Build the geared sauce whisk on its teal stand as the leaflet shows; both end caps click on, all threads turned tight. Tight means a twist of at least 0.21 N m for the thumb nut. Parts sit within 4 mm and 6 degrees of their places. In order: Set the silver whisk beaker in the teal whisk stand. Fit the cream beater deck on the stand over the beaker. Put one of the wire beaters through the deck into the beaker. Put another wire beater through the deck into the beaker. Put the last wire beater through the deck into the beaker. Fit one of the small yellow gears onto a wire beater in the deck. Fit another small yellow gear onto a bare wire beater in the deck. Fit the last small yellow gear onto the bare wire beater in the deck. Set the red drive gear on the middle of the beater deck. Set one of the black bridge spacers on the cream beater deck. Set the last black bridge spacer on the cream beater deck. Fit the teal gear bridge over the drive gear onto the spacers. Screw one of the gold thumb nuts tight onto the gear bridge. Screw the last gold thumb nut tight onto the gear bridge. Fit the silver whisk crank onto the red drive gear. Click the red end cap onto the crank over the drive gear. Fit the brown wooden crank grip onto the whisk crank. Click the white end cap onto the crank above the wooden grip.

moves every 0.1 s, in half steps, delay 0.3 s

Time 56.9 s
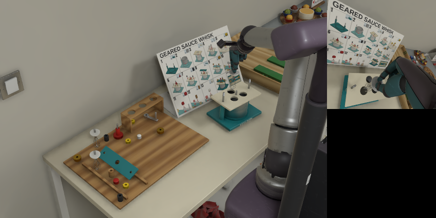C538 R573748627500600499487501599000t515537624i516555626m507544567r490541559l479540554e601658524

R501512496
hold
hold
hold
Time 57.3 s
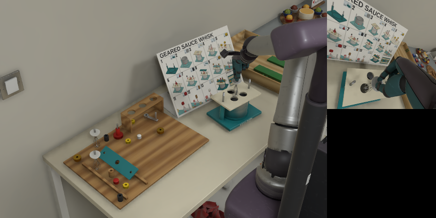C538 R575758628500600499487501599000t515537624i516555626m507544567r490541559l479540554e601661528

hold
hold
R499496497
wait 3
R499500496504500499500
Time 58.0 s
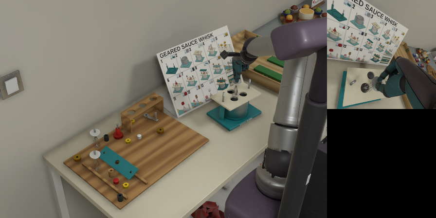C538 R575759628500600499487501599000t515537624i516555626m507544567r490541559l479540554e601661528

R498500493509500499500
R497504491509500499500
R498508493509500499500
R499516496
R501526496503500499500
